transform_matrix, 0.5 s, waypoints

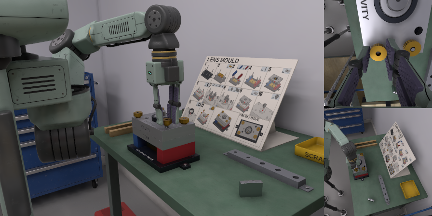R 481 -46 990, 0 0 -100, 99 -13 0, 26. Base. Camera 76 -605 1188, 56 79 -24, 81 -58 -4
matrix: 0.134 0.991 -0.001 0.481 0.991 -0.134 -0.002 -0.046 -0.002 -0.001 -1.000 0.990; gripper: 0.026
base: 0.000 0.000 0.000

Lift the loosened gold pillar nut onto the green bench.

matrix: 0.372 0.928 -0.004 0.495 0.928 -0.372 0.001 -0.046 -0.001 -0.004 -1.000 1.014; gripper: 0.021
